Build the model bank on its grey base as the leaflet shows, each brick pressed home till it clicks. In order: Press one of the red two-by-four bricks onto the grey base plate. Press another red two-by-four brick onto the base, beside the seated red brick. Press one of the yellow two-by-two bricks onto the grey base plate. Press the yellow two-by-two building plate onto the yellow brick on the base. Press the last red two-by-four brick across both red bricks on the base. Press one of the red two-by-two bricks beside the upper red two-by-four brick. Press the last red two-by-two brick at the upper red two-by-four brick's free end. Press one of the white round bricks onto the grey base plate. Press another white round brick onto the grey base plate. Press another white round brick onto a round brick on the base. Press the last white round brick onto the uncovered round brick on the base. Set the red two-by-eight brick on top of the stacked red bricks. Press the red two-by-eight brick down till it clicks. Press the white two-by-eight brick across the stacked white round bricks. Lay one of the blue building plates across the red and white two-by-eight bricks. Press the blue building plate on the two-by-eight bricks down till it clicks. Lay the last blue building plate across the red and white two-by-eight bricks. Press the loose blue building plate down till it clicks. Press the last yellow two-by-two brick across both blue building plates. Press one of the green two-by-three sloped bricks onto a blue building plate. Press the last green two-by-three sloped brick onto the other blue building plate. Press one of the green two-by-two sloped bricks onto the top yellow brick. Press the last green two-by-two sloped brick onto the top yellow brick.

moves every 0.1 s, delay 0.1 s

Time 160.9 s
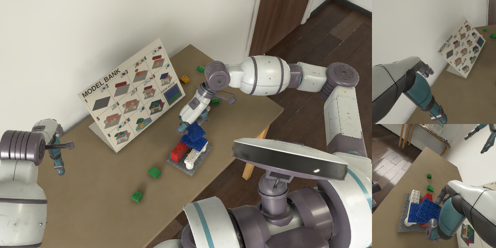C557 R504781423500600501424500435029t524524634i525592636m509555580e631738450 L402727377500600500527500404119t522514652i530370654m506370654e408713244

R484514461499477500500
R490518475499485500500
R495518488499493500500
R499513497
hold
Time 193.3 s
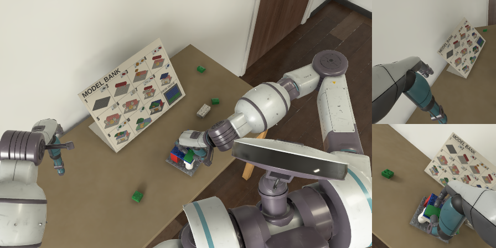C557 R504790405500600500417500556013t524534633i526580635m509556578e625722452 L402727376500600500527500404119t522514652i530370654m506370654e408713244

hold
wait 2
R501503499
R501502499
hold
R501502499
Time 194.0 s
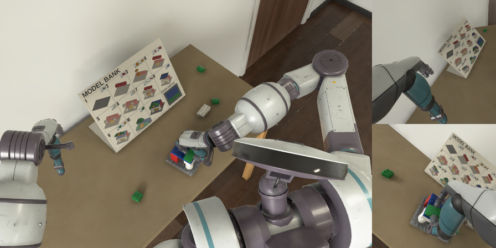C557 R504790405500600500417500556013t524534633i526580635m509556578e625722452 L402727377500600500527500404119t522514652i530370654m506370654e408713244

hold
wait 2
R501504500
R501507500
R501509500
R500511500
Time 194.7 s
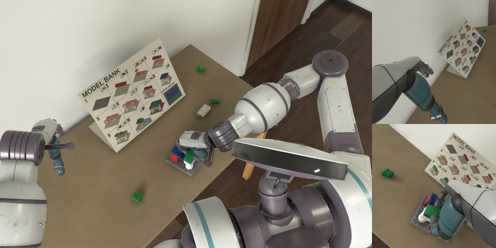C557 R505790405500600500417500556014t524534633i526580635m509556578e625723452 L402727376500600500527500404119t522514652i530370654m506370654e408713244

hold
hold
hold
R501504500t501507498i501493498
R501501500t501500500i500499500
R500500500t500499500i500501500
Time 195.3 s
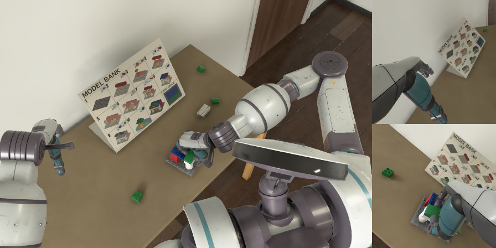C557 R505791405500600500417500556014t524534633i526581635m509556578e625724452 L402727376500600500527500404119t522514652i530370654m506370654e408713244

hold
Rt500499500i500501500
Rt500498500
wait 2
R500493500e500492500
R500484500t500501500i500501500e502486500
R500471501e504478499
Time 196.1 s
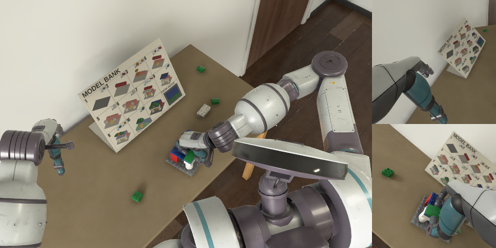C557 R505791405500600500417500556018t524531633i526583635m509556578e625723452 L402727377500600500527500404119t522514652i530370654m506370654e408713244

R501465505t500499500i500503500m500499506e508476498
R503468522t500497500i499504500m500499507e519480496
R505477541m500500507e532487495
R506485557499501500500t500499500m500500508e538494494
R507491562m500500507e534498493
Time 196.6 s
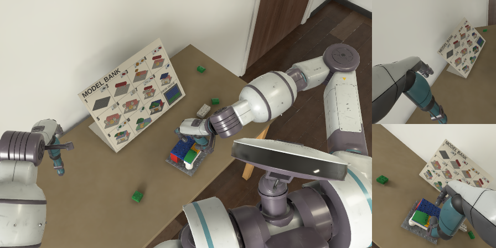C557 R506776413501600501417500556021t524529633i525587635m509555585e632713450 L402727376500600500527500404119t522514652i530370654m506370654e408713244

R507495564500502500500e530502494
R507498564m500500502e526505495
R508503564m500500501e521506495
R508506564500501501500e516509496
R507507564e512509497
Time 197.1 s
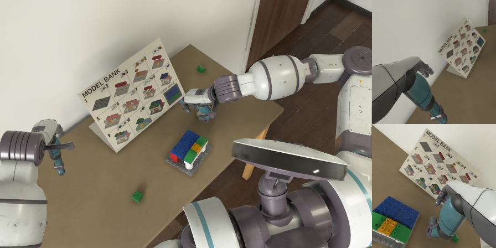C557 R510774447501600499418501557021t524529633i525587635m509555592e647714446 L402727377500600500527500404119t522514652i530370654m506370654e408713244

R508512563e509511498
R507509563501501500500e504507499 Le500499500
R507512562501502500500e500510501
R507514562e497511502
R507512563e495509502
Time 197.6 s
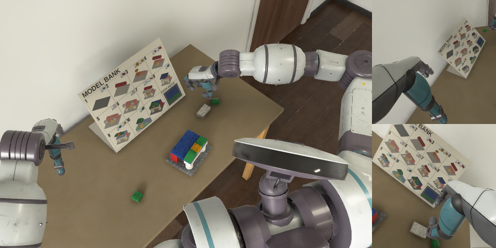C557 R514779476501600499419501558021t524529633i525587635m509555592e649719446 L402728376500600500527500404119t522514652i530370654m506370654e408713244

R507513563501501501500e491509503
R507515562e488512504
R507516562501502500500e486513504
R507516561e482514505
R506518559e480514504
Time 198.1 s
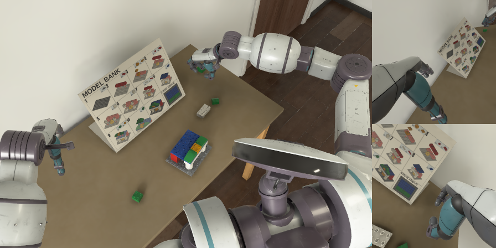C557 R518786511500600499420501560021t524529633i525587635m509555592e642725449 L402727377500600500527500404119t522514652i530370654m506370654e408713244

R506517556501501500500e476514505
R505515547e479513503
R504514537501501500500e482512502
R502512525
R501511515501501500500
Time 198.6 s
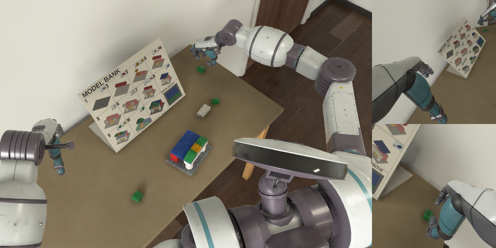C557 R521794535500600499421501561021t524529633i525587635m509555592e631732451 L402727377500600500527500404119t522514652i530370654m506370654e408713244

R500507506
R500503502
R499501500501500500500
hold
hold
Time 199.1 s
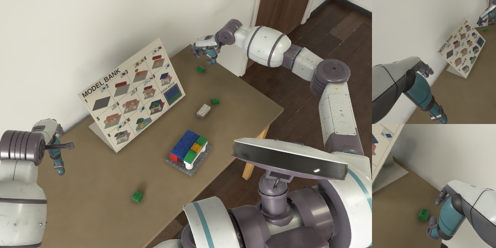C557 R521797537500600500421500562021t524529633i525587635m509555592e630733451 L402727377500600500527500404119t522514652i530370654m506370654e408713244

hold
R498504496
R495509493
R495516493
R496520496
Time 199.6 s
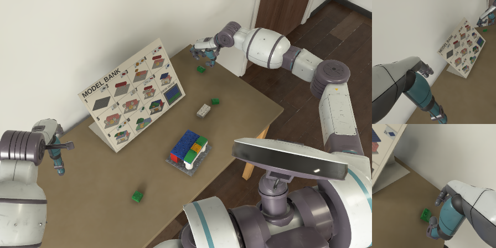C557 R520800535500600500421500562021t524529633i525587635m509555592e630734451 L402727376500600500527500404119t522514652i530370654m506370654e408713244

R498523497
R498522497t500502500i500498500e498508500
R499517498t500505500i501495500
R499509499t500508500i501491500
R500504500t500510500i501490500
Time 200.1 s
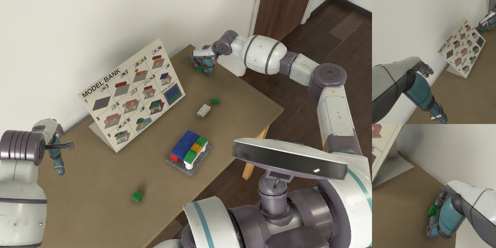C557 R519809534500600500421500562015t524534633i526583636m509555592e630738451 L402727377500600500527500404119t522514652i530370654m506370654e408713244

Rt500499500i500498499
Rt501503497i501494496m500500497
Rt502509495i502489494m500499496
Rt502512496i502488495m500500496
Rt501512496i502487495m500500496
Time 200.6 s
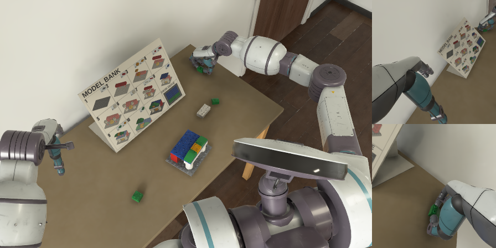C557 R519809534500600500421500562013t524534632i526581635m509554589e630739451 L402727377500600500527500404119t522514652i530370654m506370654e408713244

Rt501513496m500500496
R500496500m500500496
R500489500i502486495m500500496
R500478500
R500467498m500500496e505483500
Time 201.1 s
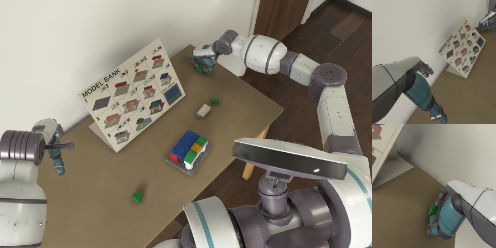C557 R519805534500600500421500562013t524534633i526581636m509554583e630737451 L402727377500600500527500404119t522514652i530370654m506370654e408713244

R499463486e512478499
R498466467e522477497
R497474450500499500500m500501498e527481496
R497478442499498500500e529482494
R497481438e526485494
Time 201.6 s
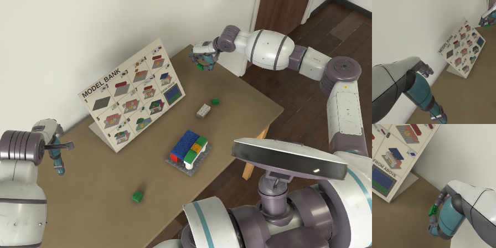C557 R518790517500600501421499561013t524534633i526580636m509555579e641727449 L402727376500600500527500404119t522514652i530370654m506370654e408713244

R497482437e523487494
R497484436499498500500e520487494
R497485436e515488495
R497486436e514488495
R496487436499499499500e508491497
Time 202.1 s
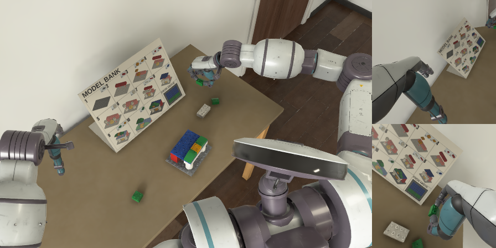C557 R516782489499600501419499559013t524534633i526580636m509556578e649721446 L402727377500600500527500404119t522514652i530370654m506370654e408713244

R496488436499498499500e505491498
R496490435e503491498 Le500501500
R497490435499498500500e500492499
R496490435e497491500 Le501496499
R497495435e493495502
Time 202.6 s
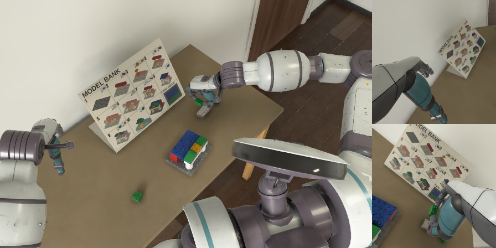C557 R514777457500600501418499557013t524534633i526580636m509556578e652716445 L402727377500600500527500404119t522514652i530370654m506370654e408713244

R496496435499499500500e488494503
R497502436499498499500e485497505
R496505439499498499500e480497506
R497510447e477503506
R497514459499499500500e480505505
